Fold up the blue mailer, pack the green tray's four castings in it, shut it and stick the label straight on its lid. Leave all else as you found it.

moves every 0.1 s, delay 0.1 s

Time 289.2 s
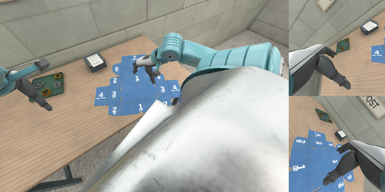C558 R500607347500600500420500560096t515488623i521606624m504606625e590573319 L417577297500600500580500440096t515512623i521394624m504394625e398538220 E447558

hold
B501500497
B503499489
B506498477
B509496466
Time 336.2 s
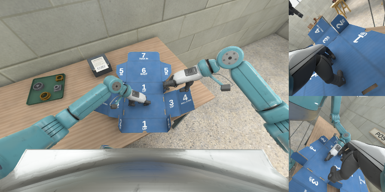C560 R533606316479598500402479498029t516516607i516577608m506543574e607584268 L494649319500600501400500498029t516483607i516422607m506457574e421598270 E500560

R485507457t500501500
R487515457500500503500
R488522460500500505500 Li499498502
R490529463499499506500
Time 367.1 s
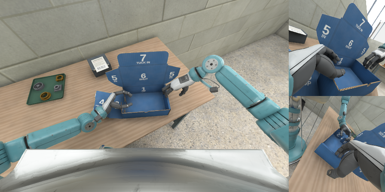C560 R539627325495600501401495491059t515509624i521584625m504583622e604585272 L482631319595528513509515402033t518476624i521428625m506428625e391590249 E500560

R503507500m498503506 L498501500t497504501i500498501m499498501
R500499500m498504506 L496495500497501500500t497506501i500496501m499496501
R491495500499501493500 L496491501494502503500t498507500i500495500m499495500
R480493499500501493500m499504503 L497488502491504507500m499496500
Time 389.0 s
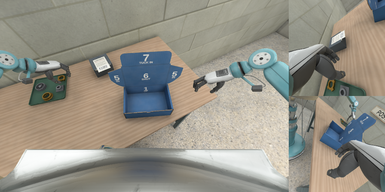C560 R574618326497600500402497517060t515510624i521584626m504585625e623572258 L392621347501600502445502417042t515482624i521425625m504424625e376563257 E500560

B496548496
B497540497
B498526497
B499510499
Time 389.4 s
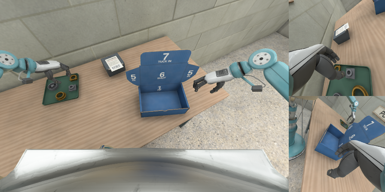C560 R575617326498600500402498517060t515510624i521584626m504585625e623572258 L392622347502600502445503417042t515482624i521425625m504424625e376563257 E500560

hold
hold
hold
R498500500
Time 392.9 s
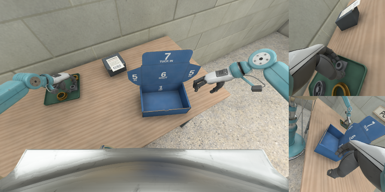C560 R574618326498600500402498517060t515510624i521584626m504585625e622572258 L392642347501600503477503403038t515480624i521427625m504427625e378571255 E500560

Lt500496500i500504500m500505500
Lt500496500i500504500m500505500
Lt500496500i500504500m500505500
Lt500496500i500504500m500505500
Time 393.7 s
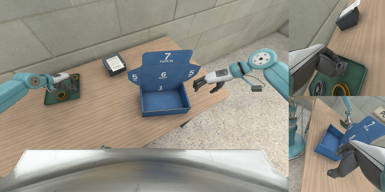C560 R574618326498600500402497517060t515510624i521584626m504585625e622572258 L392642347501600503477503403023t515474625i521434626m504436626e378571255 E500560

Lt501486496i500507498m500503498
Lt501484495i499509497m500505497
Lt501484496i499511497m500507498
hold
Lt501488497i500508498m501505499
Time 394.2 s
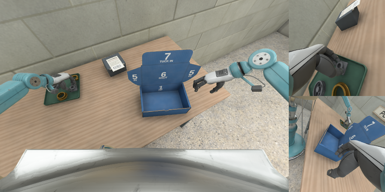C560 R574618326498600500402497517060t515510624i521584626m504585625e622572258 L392642347501600503477503403020t515472624i521435625m504437625e378571255 E500560

hold
hold
L500499500
L500495500
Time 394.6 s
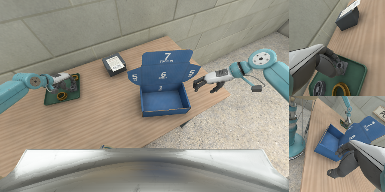C560 R574618326498600500402498517060t515510624i521584626m504585625e622572258 L392642347501600503477503403021t516472624i521435625m504437626e378571255 E500560

L500485500
L501475500
L509466497
L519464494500502500500t501486496i499509497m500505498
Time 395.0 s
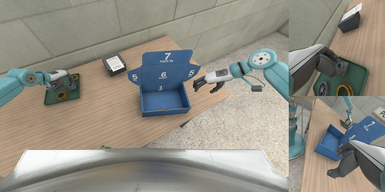C560 R574618326498600500402498517060t515510624i521584626m504585625e622572258 L393633346501600503477503403021t516472624i521435625m504437626e375566253 E500560

L533473489500506500500t501484495i499510497
L545485485500511500500t501482495i499511497m500506497
L551493482500512500500
L553495482499511499500t501483495
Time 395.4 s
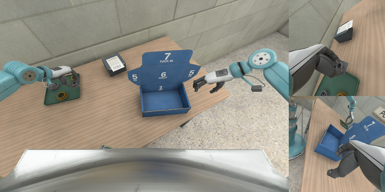C560 R574618326498600500402498517060t515510624i521584626m504585625e622572258 L410625340500600503465503406020t516472624i521435625m504437625e374564251 E500560

L554496482499511499500
L554495482500511500500
L553495482500510500500e507510508
L553495481500510500500
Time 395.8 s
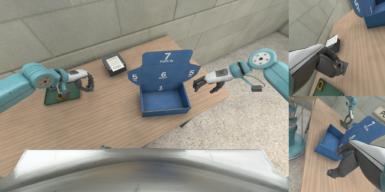C560 R574618326498600500402498517060t515510624i521584626m504585625e622572258 L433623333501600502451503413020t516472624i521435625m504437625e376568254 E500560

L553495482500511499500
L553495482499511499500
L553495482499510500500
L553495482500510500500
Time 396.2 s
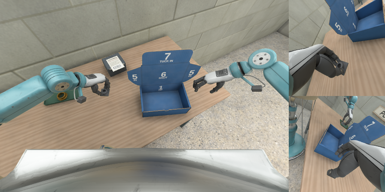C560 R574618326498600500402498517060t515510624i521584626m504585625e622572258 L453621326501600502440502420020t516472624i521435625m504437625e381573258 E500560

L554496483500511499500
L554496485500511499500
L555496488500509500500
L555497491500507500500
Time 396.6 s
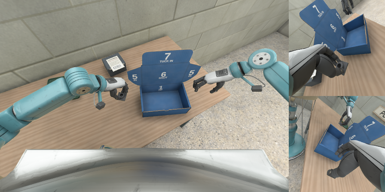C560 R574618326498600500402498517060t515510624i521584626m504585625e622572258 L476619319502600502428503430020t516472624i521435625m504437625e392582266 E500560

L556498494500505500500
L556499497500504499500
L556499499500504499500
L556500500500504500500
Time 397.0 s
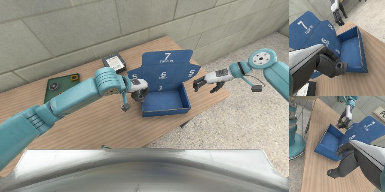C560 R574618326498600500402498517060t515510624i521584626m504585625e622572258 L499619317502600501423503436020t516472624i521435625m504437625e411590276 E500560

L557499500500504500500
L556499499500504500500
L556499500501503499500
L554502500501503499500
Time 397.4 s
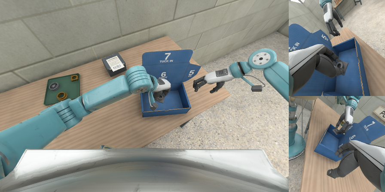C560 R574618326498600500402498517060t515510624i521584626m504585625e622572258 L526619317502600501420502441020t516472624i521435625m504437625e438591283 E500560

L546512500500503499500
L535524499500503500500e526494503
L519535500e510496503
L506540501e501502497
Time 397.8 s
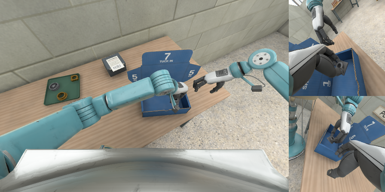C560 R574618326498600500402498517060t515510624i521584626m504585625e622572258 L541626317501600501417502444020t516472624i521435625m504437625e450590284 E500560

L499536501e496504496
L498527500e496500500
L498519500e497500501
L499514500e499502499
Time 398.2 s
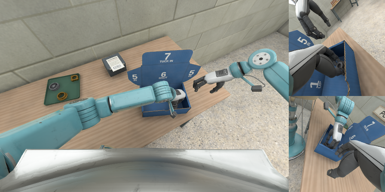C560 R574618326498600500402498517060t515510624i521584626m504585625e622572258 L542639317502600502417502444020t516472624i521435625m504437625e450590284 E500560

L500508500e500502498
Le500500499
hold
hold
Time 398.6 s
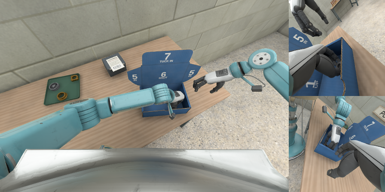C560 R574618326498600500402498517060t515510624i521584626m504585625e622572258 L541642317502600502417503444020t516472624i521435625m504437625e450590284 E500560

Lt500487497i500509498m500504499
Lt500496499i500503499m500501499
Lt500501500i500499500m500499500
Lt500501500m500499500
Lt500501500i500498500m500498500
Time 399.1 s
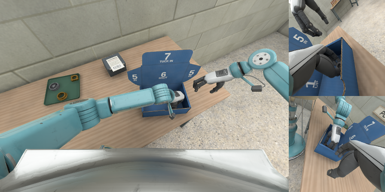C560 R574618326498600500402497517060t515510624i521584626m504585625e622572258 L541642317502600501417503444025t515474625i521433626m504435625e450590284 E500560

Lt500502500i500498500m500498500
Lt500505500i500494500m500493500
Lt500510500i500490500m500489500
Lm500490500
Lt500505500
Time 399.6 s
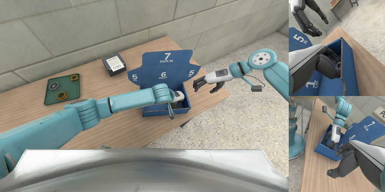C560 R574618326498600500402497517060t515510624i521584626m504585625e622572258 L541642317502600502417503444042t515482625i521424626m504425625e450590284 E500560

hold
hold
L500498500
L500488500
L500476500
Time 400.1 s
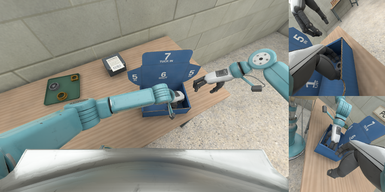C560 R574618326498600500402497517060t515510624i521584626m504585625e622572258 L541641317502600501417502444046t515483625i521423626m504423625e450590284 E500560

L500465500
L498458500
L489459500
L477465501
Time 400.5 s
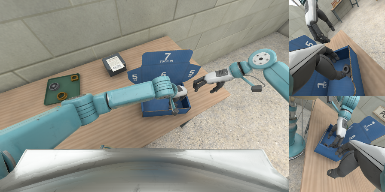C560 R574618326497600500402497517060t515510624i521584626m504585625e622572258 L541628317502600502417503444046t515484625i521423626m504423625e449587287 E500560

L462480500500499500500
L450493500e452499500
L444500500
L443500501
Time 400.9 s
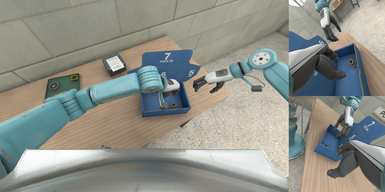C560 R574618326497600500402497517060t515510624i521584626m504585625e622572258 L527619317502600502418503443046t515484625i521422626m504423625e435585289 E500560

L444501500499499500500
L444501500
L444501500
L444500501
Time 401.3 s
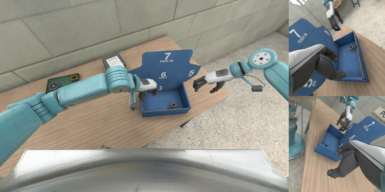C560 R574618326497600500402497517060t515510624i521584626m504585625e622572258 L503619317503600502419503442046t515484625i521422626m504423625e412583283 E500560

L444501502500499501500
L444502503
L444503505500499500500e459474475
L445504507500498500500e463472475
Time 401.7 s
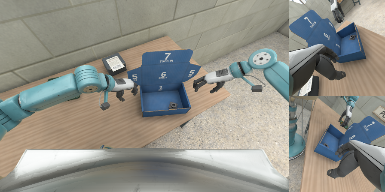C560 R574618326497600500402497517060t515510624i521584626m504585625e622572258 L479619318502600502419503441046t515484625i521422626m504423625e392576273 E500560

L445504508
L445505508
L444505509500498500500
L444505509
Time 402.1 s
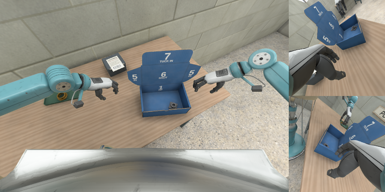C560 R574618326497600500402497517060t515510624i521584626m504585625e622572258 L452621321502600502420503440046t515484625i521422626m504423625e376562260 E500560

L445505509499498501500
L445505509
L445505509500498500500
L445505509
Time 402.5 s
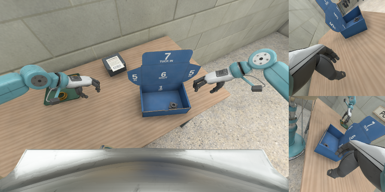C560 R574618326497600500402497517060t515510624i521584626m504585625e622572258 L429623325502600501422502438046t515484625i521422626m504423625e371554252 E500560

L445505508500499500500
L445505508500499501500
L445505508500498501500
L445505509
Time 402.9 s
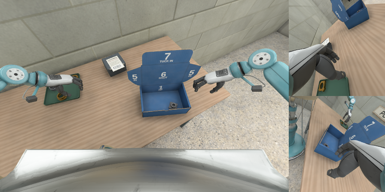C560 R574618326497600500402497517060t515510624i521584626m504585625e622572258 L408625328502600502423503436046t515484625i521422626m504423625e369552250 E500560

L447505509500499500500
L452505508500499500500
L463503506
L475502504500499501500
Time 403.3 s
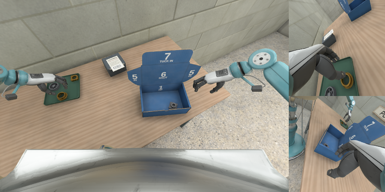C560 R574618326498600500402497517060t515510624i521584626m504585625e622572258 L384627332503600502425503434046t515484625i521423626m504423625e371556252 E500560

L487501502
L495501501
L498500500
L499500500
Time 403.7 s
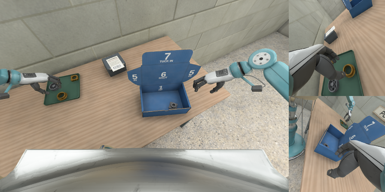C560 R574618326498600500402498517060t515510624i521584626m504585625e622572258 L379628333502600502425503434046t515484625i521422626m504423625e371556253 E500560

hold
hold
L500506500t500504500i500496500m500496500
L501512500t500508500i500493500m500493500
L501515500t500507500e503504504
